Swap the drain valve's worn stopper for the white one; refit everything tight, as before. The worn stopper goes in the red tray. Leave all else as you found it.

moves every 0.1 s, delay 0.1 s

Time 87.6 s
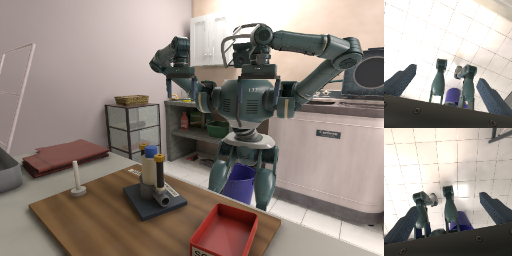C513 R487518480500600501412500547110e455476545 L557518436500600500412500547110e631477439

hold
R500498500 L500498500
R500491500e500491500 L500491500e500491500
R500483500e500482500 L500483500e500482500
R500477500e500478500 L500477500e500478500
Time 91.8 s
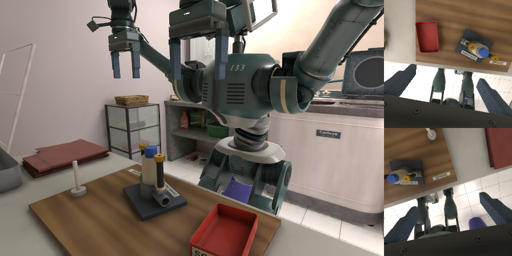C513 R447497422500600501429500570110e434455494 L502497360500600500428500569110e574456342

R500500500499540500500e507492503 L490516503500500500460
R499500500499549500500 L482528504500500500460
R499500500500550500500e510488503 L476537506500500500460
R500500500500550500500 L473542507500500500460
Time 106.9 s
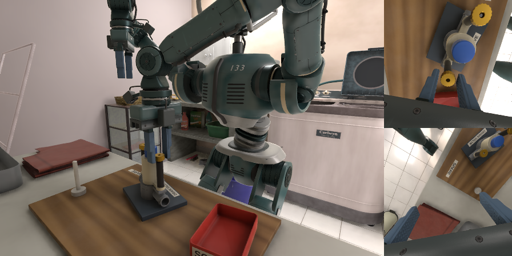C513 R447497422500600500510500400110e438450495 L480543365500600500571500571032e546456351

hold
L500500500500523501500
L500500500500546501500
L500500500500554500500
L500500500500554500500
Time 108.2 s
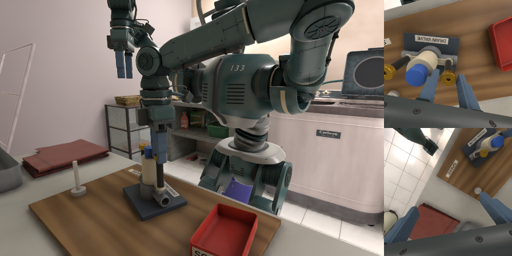C513 R447497422500600500510500400110e438450495 L480543365500600500535500406032e549470340

L500500500500554500500
L499500500500554501500
L500501500500554501500
L500500500500554500500
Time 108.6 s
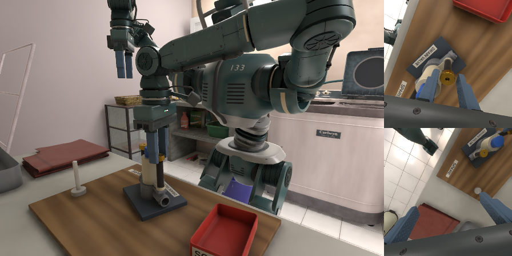C513 R447497422500600500510500400110e438450495 L480543365500600500446500416032e549476338

L500500500500554500500e499507498
L500500500500554500500
L500500500500554500500
L500500500500554500500
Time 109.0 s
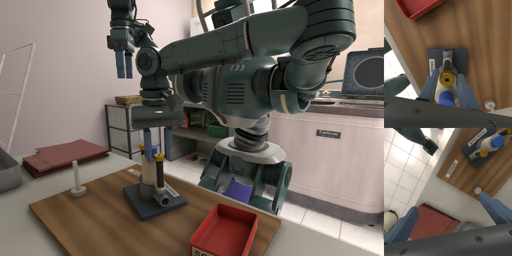C513 R447497422500600500510500400110e438450495 L480543365500600500404500473032e549479337

L500500500501554501500e501506498
L500500500501554500500
L500500500500554500500
L500500500500554501500
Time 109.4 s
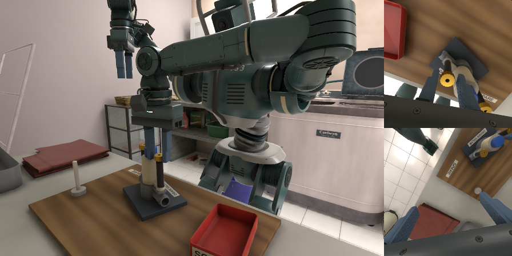C513 R447497422500600500510500400110e438450495 L480543366500600501421500561032e549483336

L500500500500554501500
L500501500500550500500e498503500
L500500500500531500500
L500500500
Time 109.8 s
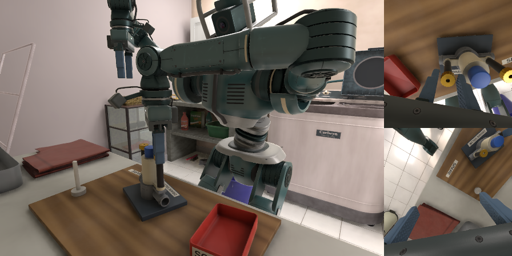C513 R447497422500600500510500400110e438450495 L480543366500600501480499598032e549485335

hold
L500500500500500500468
L500500500
hold
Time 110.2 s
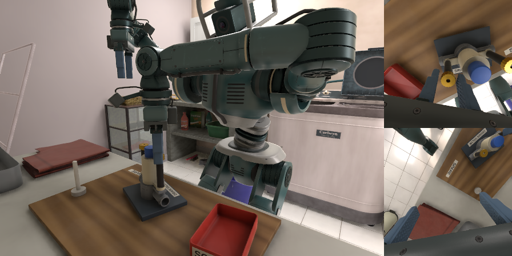C513 R447497422500600500510500400110e438450495 L480543366500600501489499599027e549485335

hold
L500500499499496500500
L500500499499477500500
L500500499500457499500
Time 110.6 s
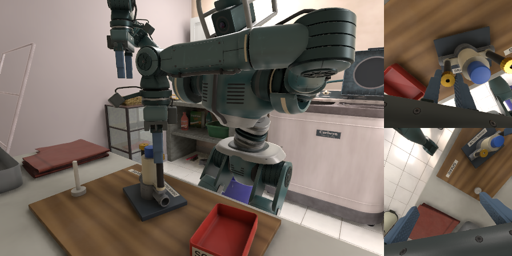C513 R447497422500600500510500400110e438450495 L480543366500600501481499598024e549485335

L500500499500448499500
L500500500500446499500e499490503
L500500500500446499500
L500500500500446499500
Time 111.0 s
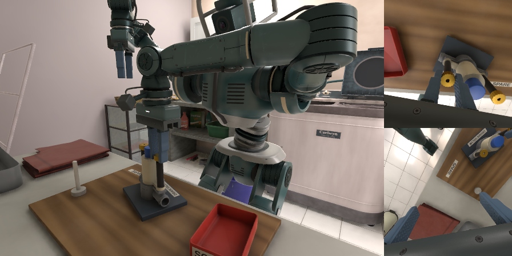C513 R447497422500600500510500400110e438450495 L480543365499600501423499564024e549482336

L500500500500446498500
L499500501500446498500
L499500501501447498500e498490504
L499500501501446498500
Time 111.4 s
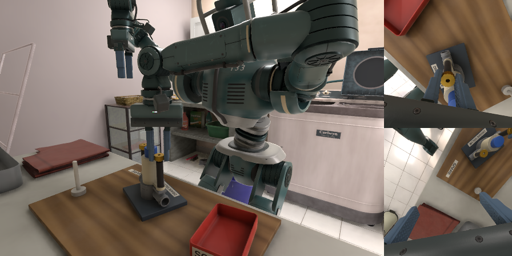C513 R447497422500600500510500400110e438450495 L480543365499600500401499487024e550480336

L499500501501446498500
L499500501501446499500
L498500501501446499500e498490505
L498500501502446499500
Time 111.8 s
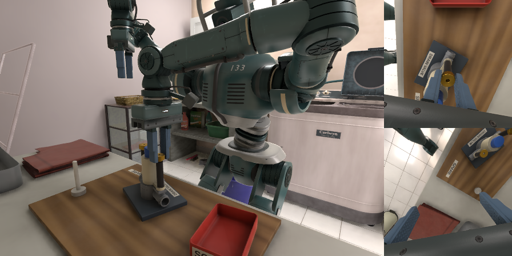C513 R447497422500600500510500400110e438450495 L480543365499600499451499413024e549474339

L498500500502446499500
L498500500502446499500e498490505
L498500500502446500500
L498500500502446500500
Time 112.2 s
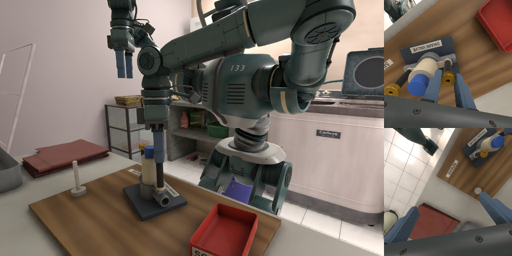C513 R447497422500600500510500400110e438450495 L480543366500600499521499402024e549470340

L498500499502446500500
L498500499501446500500e499488507
L498500499501446500500
L498500499501446500500
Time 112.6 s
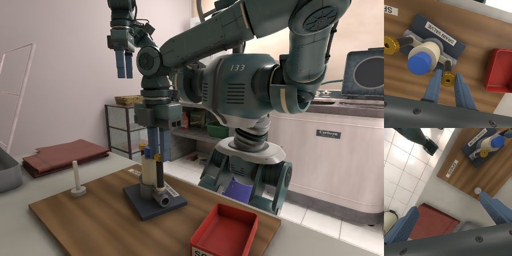C513 R447497422500600500510500400110e438450495 L480543366501600499591499458024e548464344

L499499499501446500500
L499499499500446500500e498485511
L499498499500446500500
L500498499500450500500
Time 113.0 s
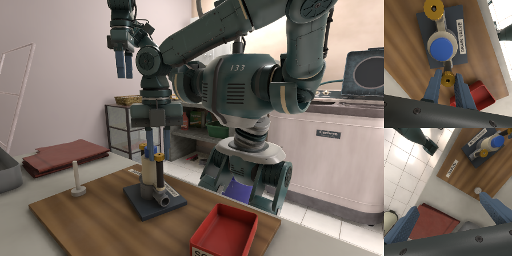C513 R447497422500600500510500400110e438450495 L480543366500600500596500529024e547460347

L500498499500469500500
L500498499500489500500
hold
hold
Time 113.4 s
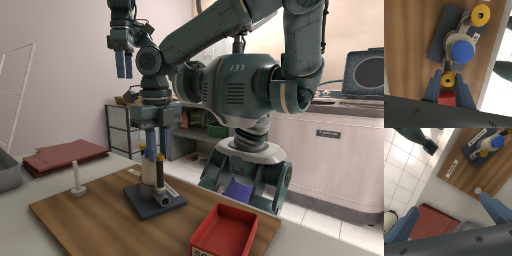C513 R447497422500600500510500400110e438450495 L480542366500600500571500571024e546456350

L500498499500501500510
L500498499500501500509
hold
hold
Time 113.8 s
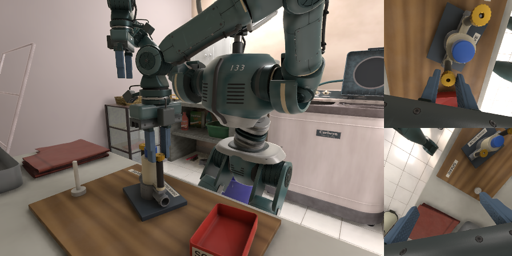C513 R447497422500600500510500400110e438450495 L480542365500600500571500570033e546456350

L500500501500504500500
L500500501500523500500
L500500500500543500500
L500500499500552501500
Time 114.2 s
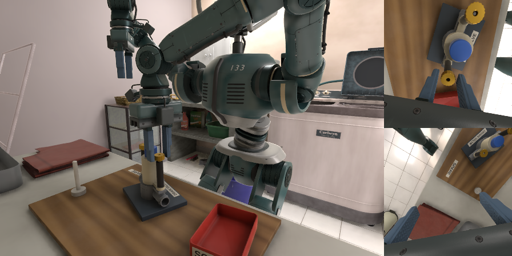C513 R447497422500600500510500400110e438450495 L480542366500600500581500559033e547457349

L500501499500554501500
L500501500500554500500
L500500500500554500500e501511493
L500500500500554500500
